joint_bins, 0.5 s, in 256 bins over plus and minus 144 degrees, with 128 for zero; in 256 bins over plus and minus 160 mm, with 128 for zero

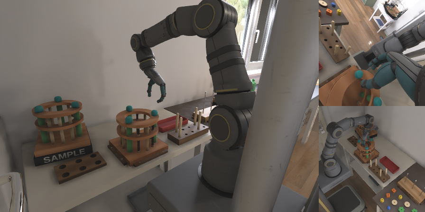R joints 13 18 16 90 -9 97 172, 417 -23 232, 21 4 -98, -95 -21 -21, 41, tips 13 13 105, 20 66 106, 5 67 105. Torso joints 538. Base. Camera -122 392 442, 73 -60 -34, -62 -78 3

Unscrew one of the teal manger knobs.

128 131 127 133 127 121 129 76 128 133 128 128 121 128 128 122 128 128 128 128 128
